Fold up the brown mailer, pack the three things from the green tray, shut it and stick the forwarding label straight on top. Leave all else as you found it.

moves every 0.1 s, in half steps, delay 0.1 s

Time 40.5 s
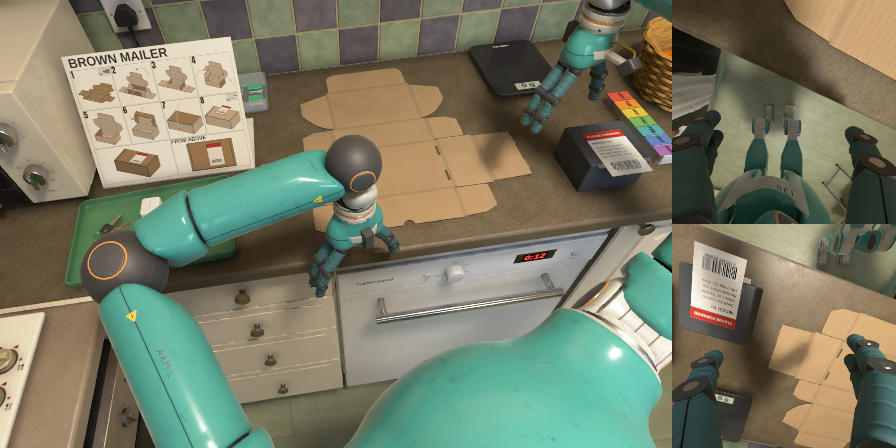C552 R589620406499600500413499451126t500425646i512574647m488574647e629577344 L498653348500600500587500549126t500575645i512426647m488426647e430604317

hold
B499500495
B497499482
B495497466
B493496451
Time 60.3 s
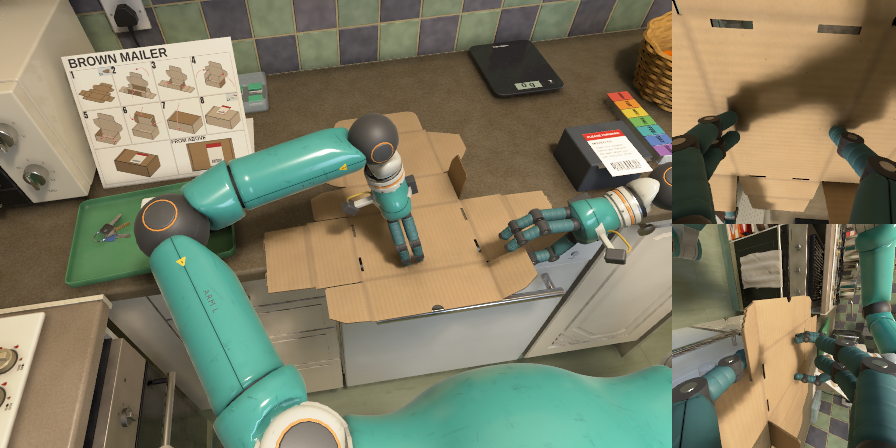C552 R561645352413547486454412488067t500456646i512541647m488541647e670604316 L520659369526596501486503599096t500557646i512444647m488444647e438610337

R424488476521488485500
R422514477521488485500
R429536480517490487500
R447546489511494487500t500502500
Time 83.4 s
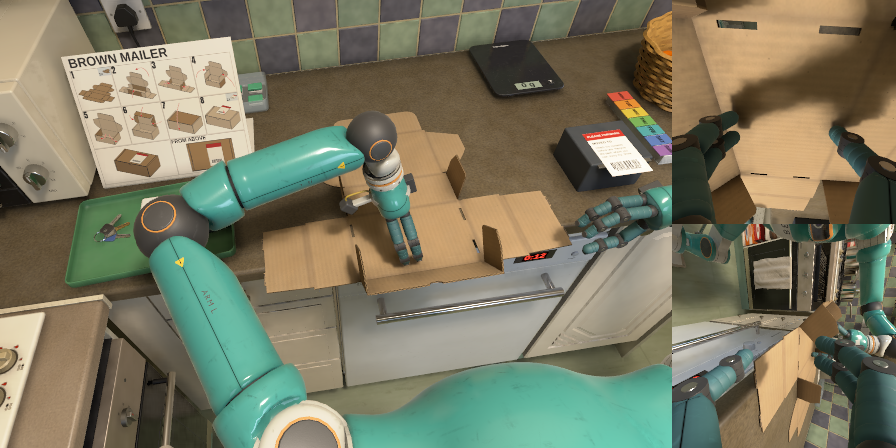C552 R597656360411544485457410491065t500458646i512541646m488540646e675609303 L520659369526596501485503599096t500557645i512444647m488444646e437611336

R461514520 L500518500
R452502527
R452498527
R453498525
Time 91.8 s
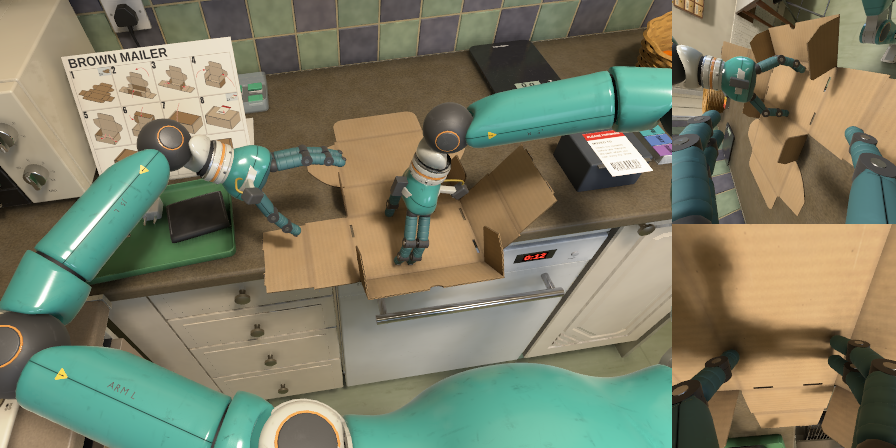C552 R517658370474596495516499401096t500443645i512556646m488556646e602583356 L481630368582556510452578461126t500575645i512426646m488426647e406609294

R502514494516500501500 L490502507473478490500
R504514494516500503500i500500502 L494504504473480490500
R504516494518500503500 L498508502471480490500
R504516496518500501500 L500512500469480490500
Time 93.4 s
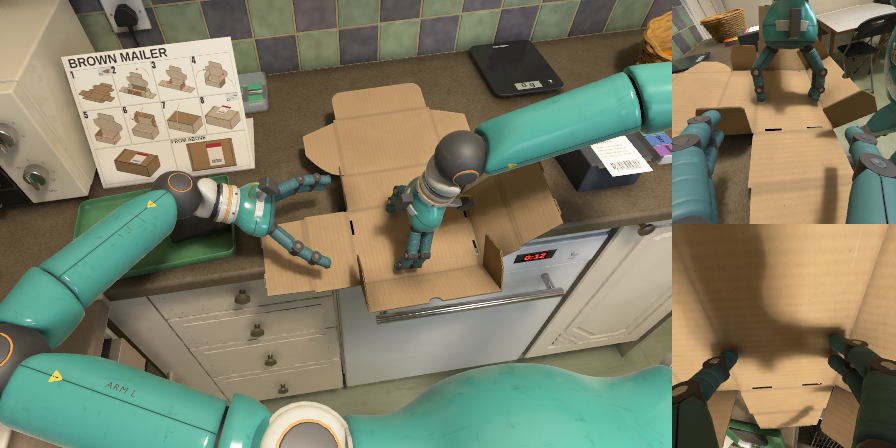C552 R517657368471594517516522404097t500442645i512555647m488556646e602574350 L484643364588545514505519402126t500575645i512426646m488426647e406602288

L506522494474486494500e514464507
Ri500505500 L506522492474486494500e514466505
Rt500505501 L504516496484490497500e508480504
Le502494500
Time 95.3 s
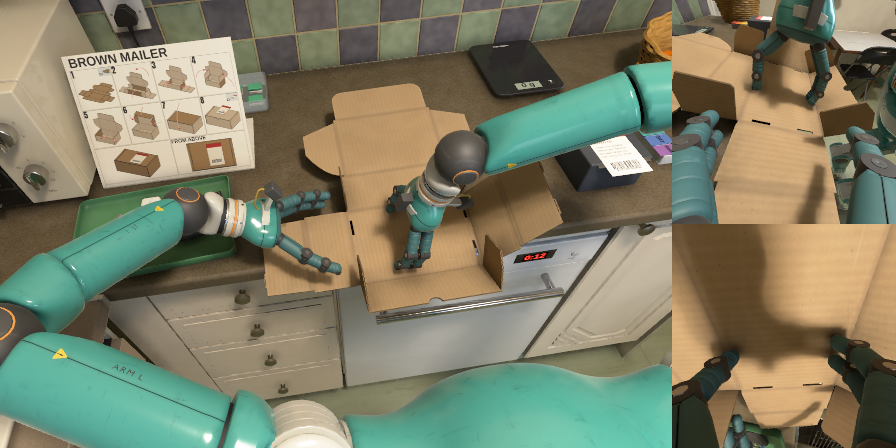C552 R517657368471594517516522404096t500443645i512556646m488556646e602574350 L486648363589544514516500401126t500580643i512421644m488421644e409596289

Lt500519485i500480486m500480486
hold
hold
hold
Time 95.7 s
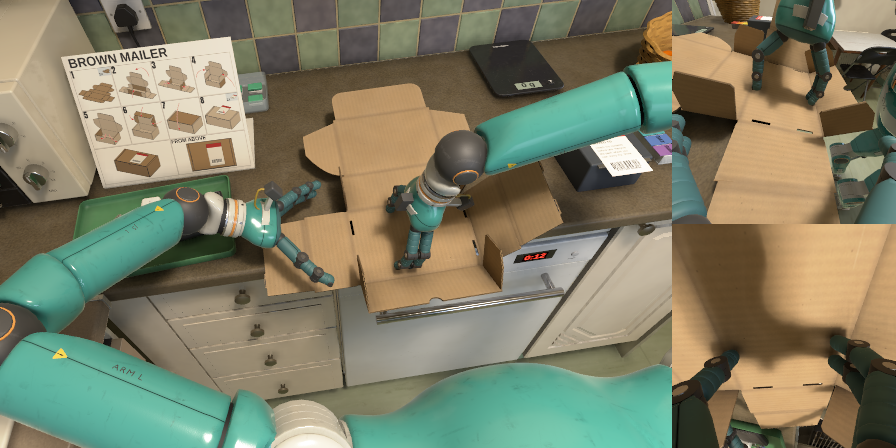C552 R517657368471594517516522404096t500443645i512556646m488556646e602574350 L486648363589544514516500401126t500602626i512398629m488399629e409596289

hold
L509540523m500499499e508508538
L521578543e516516571
L529576542
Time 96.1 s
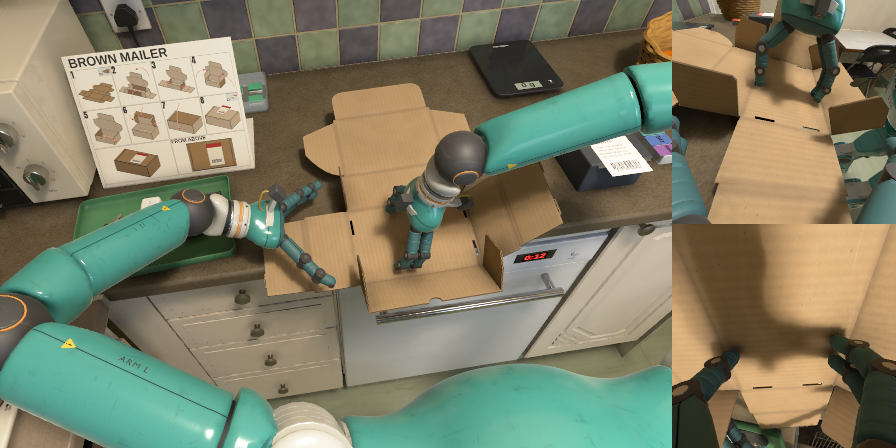C552 R517657368471594517516523404095t500443645i512556646m488556646e602574350 L488656367589544514516500401126t500602626i512397629m488399629e411598298

Rt500504501 L532552530
L537530518
Ri500506501 L541526508
L547526507m500501501
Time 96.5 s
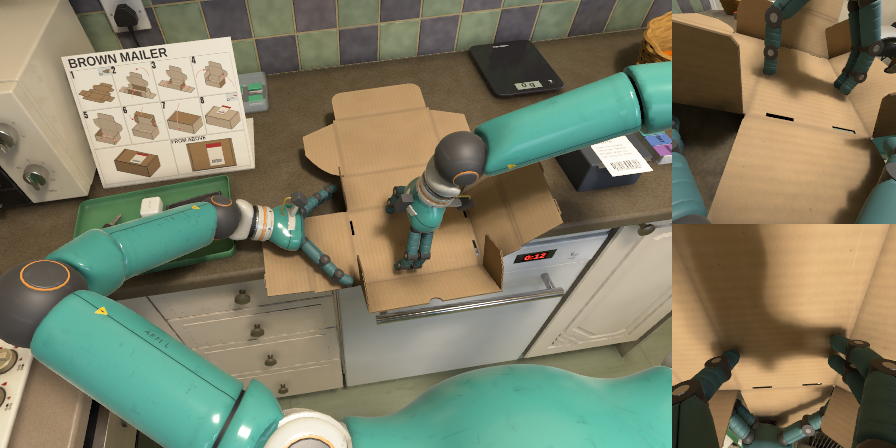C552 R517657368471594517516522404094t500444646i512556646m488556646e602574350 L495662372588544517517504402126t500602626i512397629m488396627e414599305

L546524505
Rt500502500 L530510500490506497500m500504503
R502520504t500501500i500507500 L514496499490510497500t500498501
R502522506496502500500 L508482500492512494500i500501500m500506505
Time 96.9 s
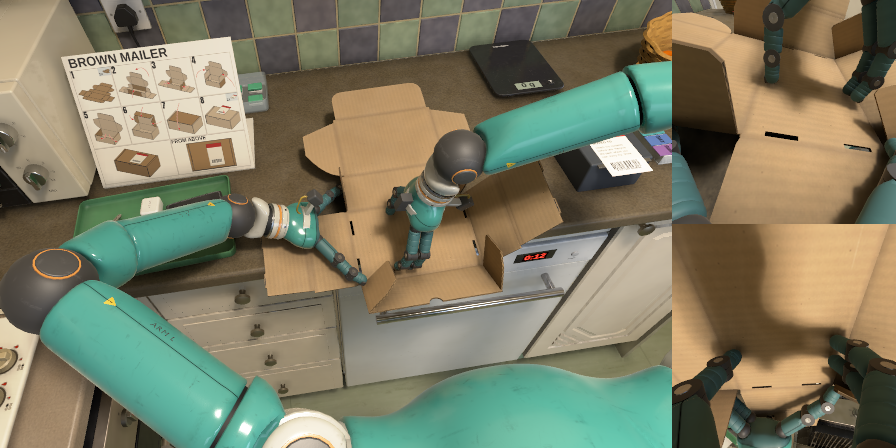C552 R517657368471594516517522404093t500446646i512556647m488556646e602574350 L500662374588545516515505401126t500603625i512396628m488396627e416599309

R502524506488502499500t500499500 L502474500494512496500i500502501m500505504
R502526508484500497500 L498478498500512498500
R502526508482500497500t500498500i500505499 L498484496504514498500i500501501m500500499
R502528506480500495500 L496488494506514498500i500501500m500498498
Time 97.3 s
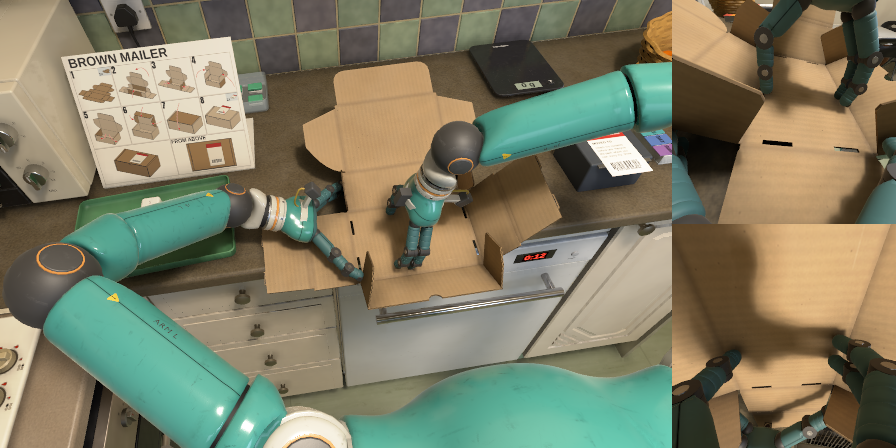C552 R517657369472596508516513402095t500445645i512559647m488556646e603578353 L499659373590543509509502400126t500602626i512398629m488400630e416598309

R500528506480500495500t500497500i500502499 L496488494508512500500
R500528506480500495500 L495490488508512500500
R502528506480500497500t500496500i500501500 L497490482510512497500i500498498
R502528504i500500501 L499492482512508497500
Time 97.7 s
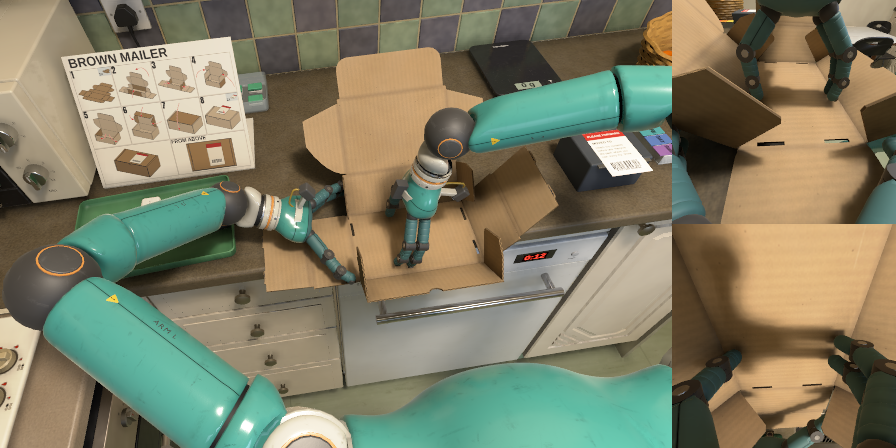C552 R517658370474597496516500401095t500446645i512560646m488556646e602582356 L497658370591542505503506400126t500602626i512401631m488400630e415599308

Rt500495500i500499501 L503492480512504497500i500496497
R502526500496500498500t500494500i500497501 L505496478514500499500i500496497
Rt500493500 L507500478516498499500
Rt500493500i500496501 L509500477516496499500
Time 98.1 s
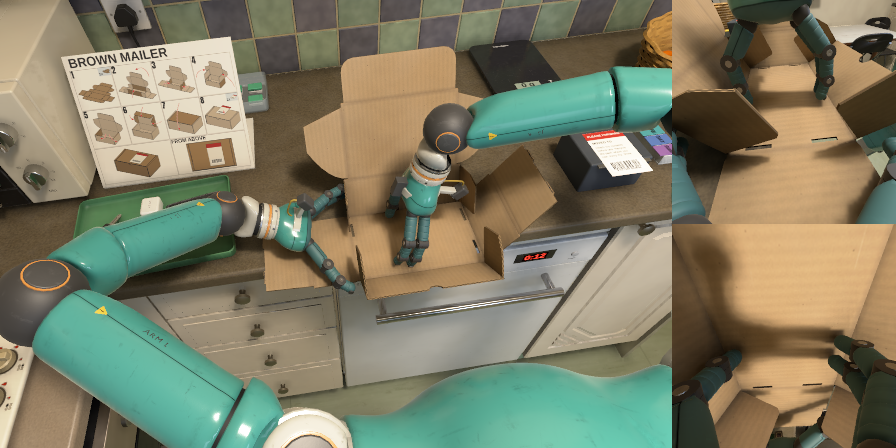C552 R517658370474596494516499401095t500445645i512560646m488556646e602583356 L498658366591540509504514401126t500602626i512396627m488400630e412600303

Rt500492500i500496501 L509500479514494497500
Ri500495501 L511500487510490497500
R502526502t500492500i500495502 L516500497506488498500
Ri500495502 L518498501504488498500i500501501
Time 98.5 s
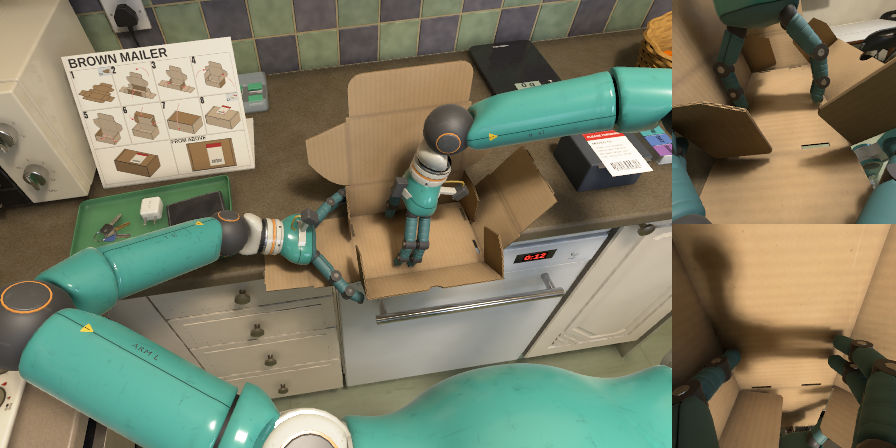C552 R517658370474596495516499401096t500444645i512558646m488556646e602583356 L501658364591537519512520403126t500602626i512396627m488400630e410602299

Rt500492500i500495502 L518498501502488498500
R502526504496500498500i500494502 L514492499496494496500i500502502
L508484498492500494500
Ri500494502 L506480498490504495500t500501500i500504503
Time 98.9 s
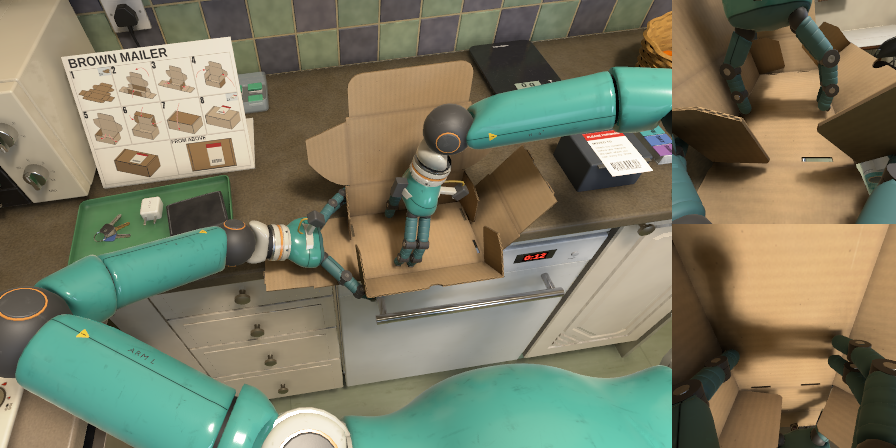C552 R517658369474596494517498401097t500443646i512558646m488556646e602583356 L503657364591535524519516403126t500602626i512394626m488400630e409602298

L506480500490504495500i500505504
Ri500493501 L506482500492502496500i500505504
Rt500496500i500496501m500499500 L508482498494502498500i500504503
Rt500504501i500495501m500496501 L508482498494504500500t500499501
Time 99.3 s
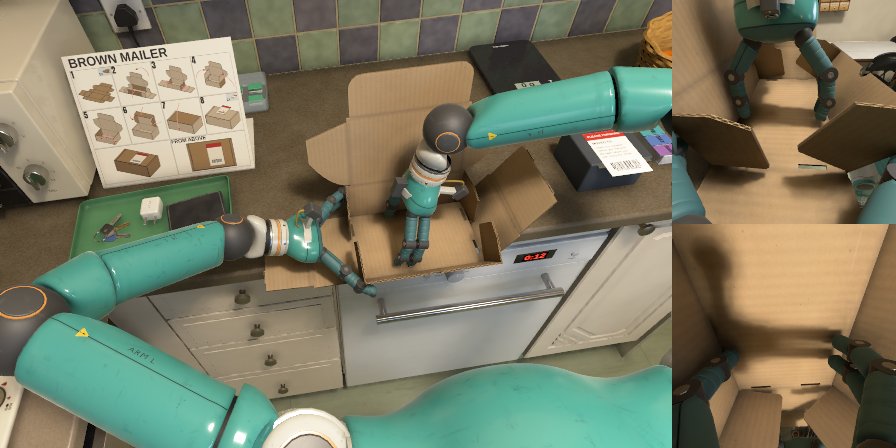C552 R517658369474596494517498401097t500442646i512558646m488556646e602583356 L503654364592533521519508402126t500603625i512397628m488400630e410601298

Rt500509500i500492501m500493501 L506484500492504500500t500498501
Rt500510500i500491501m500493501 Li500503502
Rm500496500
Rt500506501i500491502m500501500
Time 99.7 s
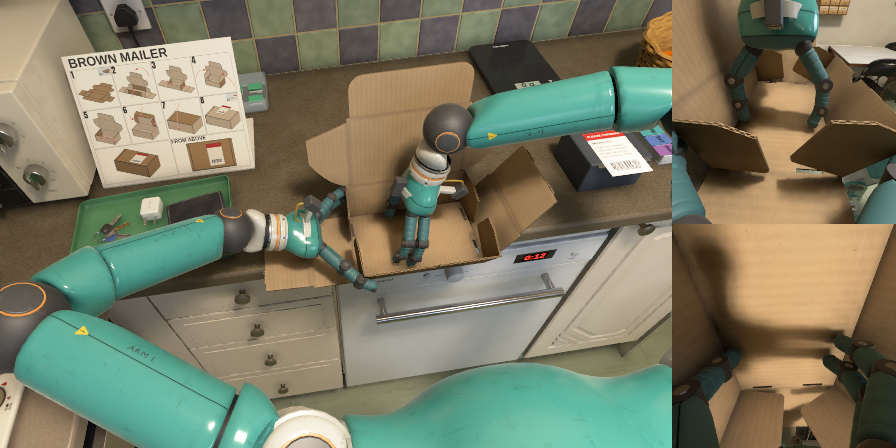C552 R516658370474596495517499401093t500445645i512561646m488549647e602583356 L503653364592534519519504402126t500602625i512398629m488400630e410600298

Rt500503501m500503500 Li500502501
Rt500502500i500493501m500504499 Lm500505503
Rt500501500m500504499 L506494498i500501500m500513508
Ri500494501 L504492500500504502500t500496504i500503503m500503502
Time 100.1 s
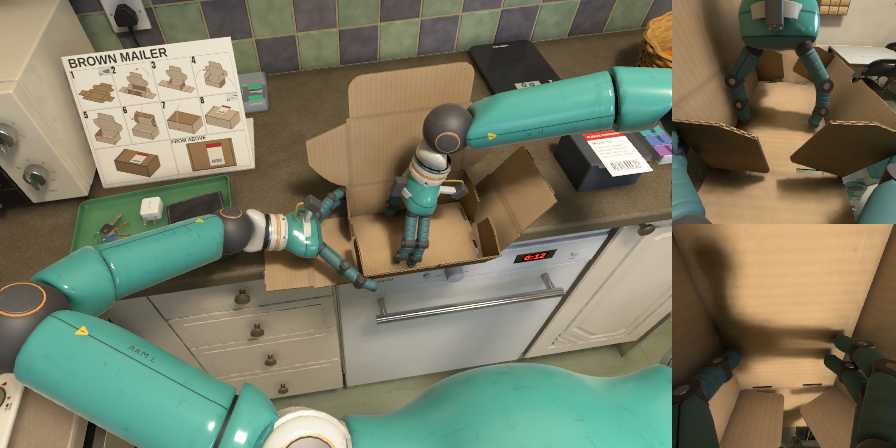C552 R516658370474596494517499401095t500444645i512560646m488552647e602583356 L503653364592534519519503402126t500602625i512399629m488405633e410600298

Rt500500501i500495501 L502492502498504500500
L502492502m500496498
Rm500501500 L500492502t500497503i500507505m500501501
L500492504498502502500
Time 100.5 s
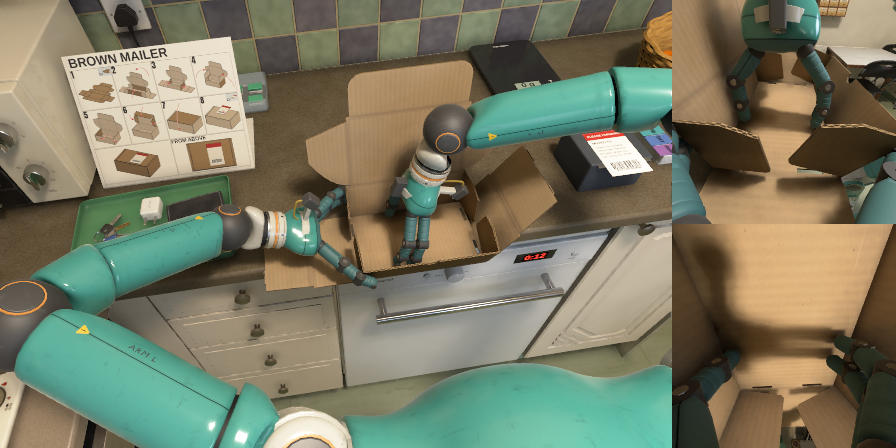C552 R517658370474596495517499401096t500444645i512560645m488554646e602583356 L502652364592534518518502402126t500599628i512399629m488403632e411600298

Rm500501500 L498492504i500507505m500503502
L498492504498502500500t500497502i500506504m500503502
L498492506
R502522500m500501500 L496494506498500500500
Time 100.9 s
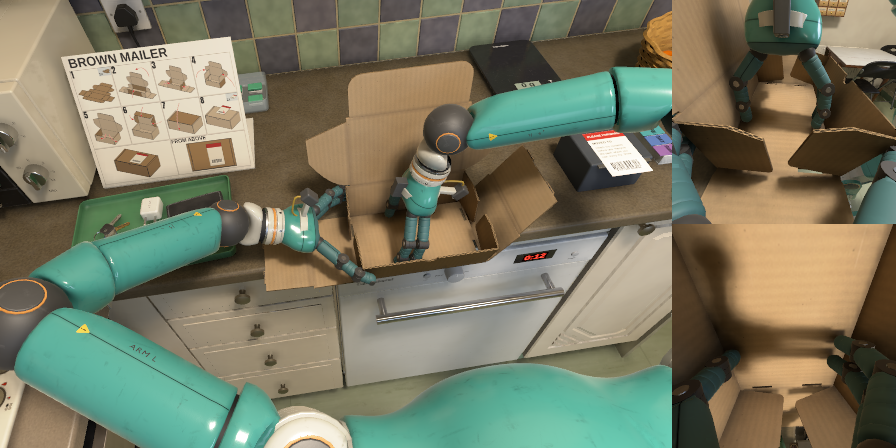C552 R517658370474596495517499401096t500444646i512560645m488555647e602583356 L502651365592534517517501402126t500598630i512403632m488406635e411599299

R502504500i500496501 Lt500497502i500505503m500502501
R502486502 Lt500496502m500503501
R500484502 Lt500495503i500505503m500503501
R500490500t500499499m500501500 Lt500494505i500507504m500505502
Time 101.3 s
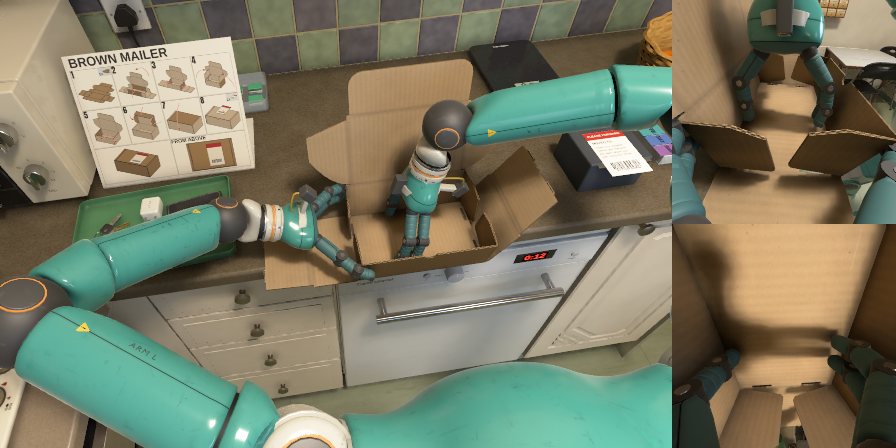C552 R517656370475597493516497401095t500444646i512556646m488555647e602583356 L501650366592534517518500402126t500596630i512405633m488410636e411599299

Lt500494504m500504502
R500500500 Lt500494504i500507504m500504502
Lt500494504i500507504m500505502
Lt500494504i500507504m500506503
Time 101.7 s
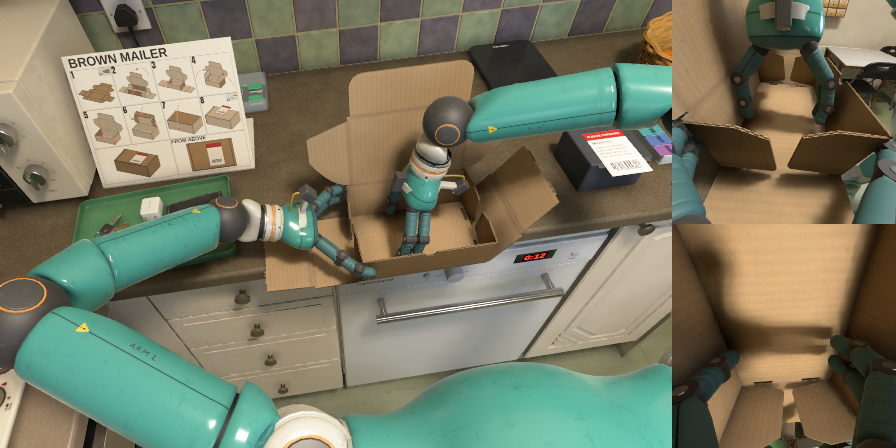C552 R517656370475597493516497401096t500443645i512556646m488556647e602583356 L501650366592534517518500402126t500592633i512409635m488413638e411599299

Lt500494504i500507504m500507503
L502502498t500494504i500507504m500507504
Lt500494504i500508504m500508504
Lt500493504i500508504m500509505
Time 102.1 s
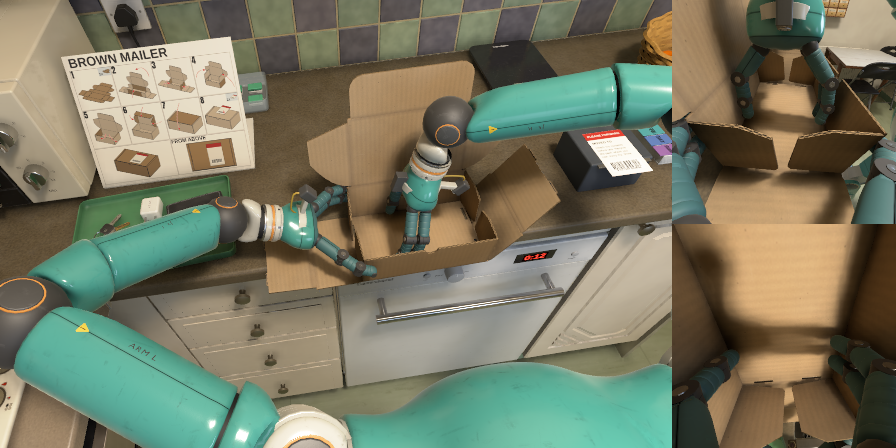C552 R517656370475597493516497401096t500443645i512556646m488556647e602583356 L501650365592535517518500402126t500589636i512412637m488417639e411599298

Lt500493504i500509504m500511505
Lt500493504i500509505m500512506
Rt500499501 Lt500493504m500513506
Lt500492504i500509505m500514506
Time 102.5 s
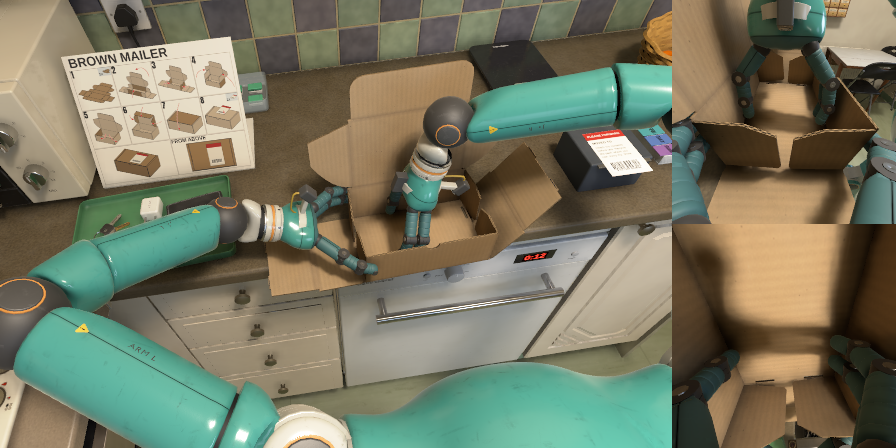C552 R517656370475596493516497401096t500443645i512556646m488556647e602583356 L501650366592535517519500402126t500585638i512416639m488420642e411599298

Lt500491504i500510505m500516506
Rt500506500i500493500m500494500 Lt500491504i500510505m500516506
Rt500511499i500487500m500488500 Lt500496503i500505503m500512505
Rt500510499i500487500m500488500 Lt500499501i500501501m500507503
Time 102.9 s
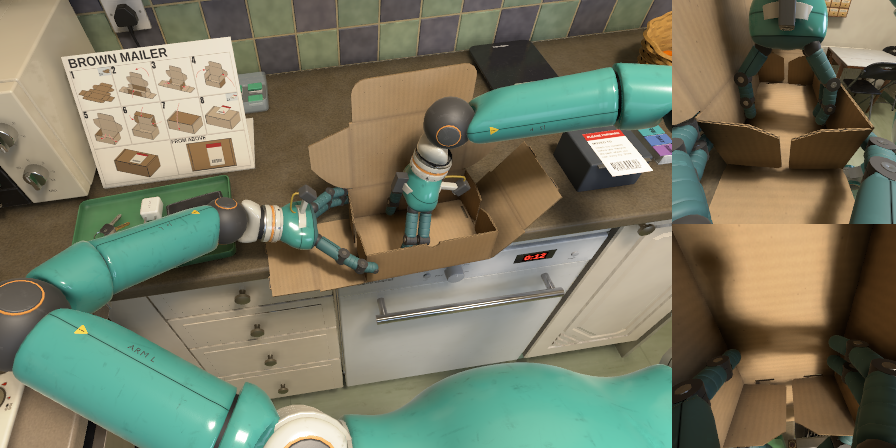C552 R517656370475596493516498401085t500449646i512550646m488551647e602582356 L501650366592535518519500402126t500583639i512419641m488422643e411599298

Rt500507499i500487500m500488500 Lt500501500i500498499m500502501
Rt500504500i500495500m500490500 Lt500502499i500497499m500499500
Rt500504500i500495500m500495500 Lt500502499i500497499m500498499
Rt500506500i500496500m500496500 Lt500501499i500498499m500498499
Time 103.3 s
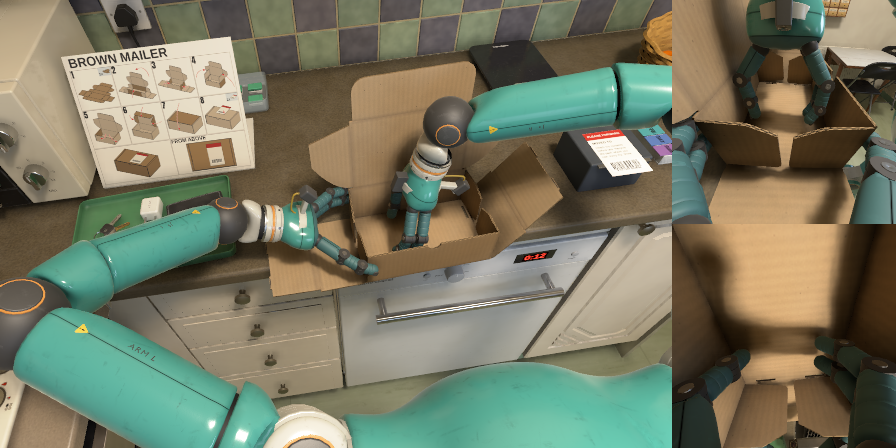C552 R517656370475597493516497401066t500456646i512540646m488538647e602583356 L501650365592535517518500402126t500588637i512414639m488418641e411599298

Rt500499500i500497500m500497500 Lt500501499i500499499m500498499
Rt500512498i500487498m500487498
Rt500504500i500498500m500499500
Rt500512498i500493499m500493499 Lt500497502i500503502m500503502
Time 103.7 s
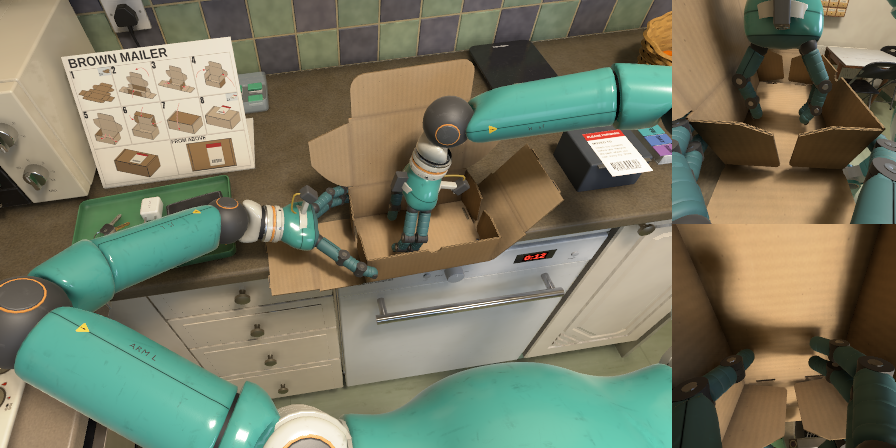C552 R517656370475596493516497401049t500464645i512531645m488531646e602583356 L501650365592535517518500402126t500590635i512411637m488416640e411599299

Rt500499501i500505501m500505501 Lt500495503i500505503m500507503
R500492500i500504501 Lt500494504i500506504m500508504
R500468498 Lt500495503i500505503m500507503
R502444496e503472482 Lt500497502i500503501m500504502
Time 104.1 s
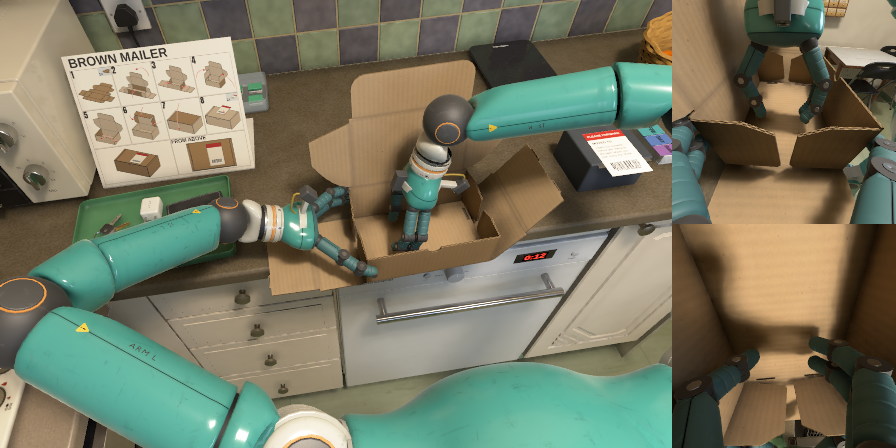C552 R517653370475596493517497401054t500464646i512535647m488535647e603582356 L501650365592535517518500402126t500589637i512413639m488419642e411599298

R502434496 Li500501500m500501500e504494504
R504436498498502500500 Lt500499501m500499500
R510440499494506502500 Li500500501m500499500
R520446503490510505500 Li500500501m500499500
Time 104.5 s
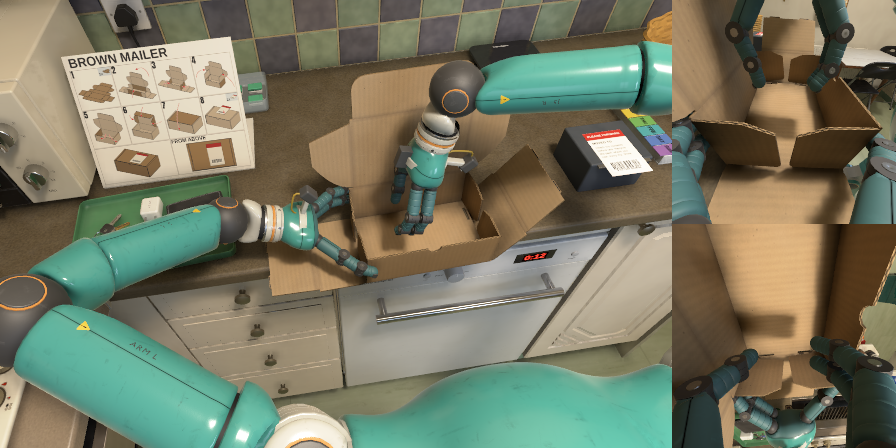C552 R518639369474596491514495401055t500464646i512535647m488535647e605576352 L501650365592535516518500402126t500590636i512412638m488417641e411598299

R530452504484516507500 Lt500498501i500501501
R536456506478522507500 Lm500499499
R540458506477524509500
R542460505477524509500 Lt500499501
